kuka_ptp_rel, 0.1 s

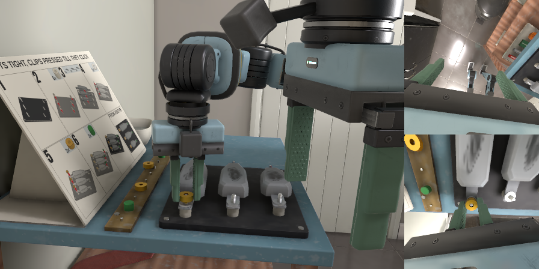R joints 132 22 -91 84 96 -92 -30, 572 -91 54, 0 0 -100, -100 -3 0, 24. L joints 146 43 -86 103 109 -104 63, 492 207 182, 0 0 -100, 0 -100 0, 110. Torso joints 275. Base. Camera 640 464 303, -16 -95 -25, -99 15 3

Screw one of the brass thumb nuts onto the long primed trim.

R: PTP_REL {A1 0.02, A2 0.01, A3 -0.35, A4 -0.11, A5 0.24, A6 0.35, A7 11.78}
R: GRIP(0.0)
L: PTP_REL {A1 -0.16, A2 0.02, A3 -0.08, A4 0.07, A5 -0.10, A6 0.13, A7 0.00}
SET_torso({t1 1.3})
